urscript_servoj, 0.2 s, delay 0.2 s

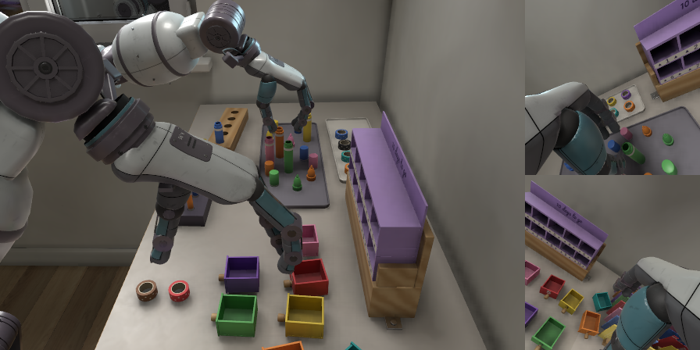R joints 36 23 -25 110 17 -93 30, 684 -154 228, 0 0 -100, 100 0 0, 119, tips 21 -14 152, 30 130 154, 6 130 155. L joints 33 30 -15 90 19 -74 24, 765 360 132, 2 1 -100, -98 -18 -2, 36, tips 21 -30 153, 34 -86 154, 9 -86 155. Torso joints 569. Base. Camera 752 -498 554, -4 83 -55, 100 2 -4
servoj([0.6303, 0.4096, -0.4377, 1.9246, 0.3054, -1.6175, 0.5268]) # right
rq_move(0) # right
set_thumb([0.021, -0.014, 0.152]) # right
set_index([0.030, 0.130, 0.154]) # right
set_middle([0.006, 0.130, 0.155]) # right
servoj([0.5804, 0.5161, -0.2603, 1.5713, 0.3402, -1.2853, 0.4157]) # left
rq_move(179) # left
set_thumb([0.021, -0.030, 0.153]) # left
set_index([0.034, -0.086, 0.154]) # left
set_middle([0.009, -0.086, 0.155]) # left
set_torso([0.569])
set_base([0.000, 0.000, 0.0000])

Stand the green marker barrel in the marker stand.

servoj([0.6299, 0.4095, -0.4369, 1.9247, 0.3064, -1.6170, 0.5268]) # right
servoj([0.5960, 0.5016, -0.2688, 1.5593, 0.3209, -1.2851, 0.4259]) # left
rq_move(178) # left
set_index([0.033, -0.086, 0.154]) # left
set_middle([0.009, -0.086, 0.154]) # left
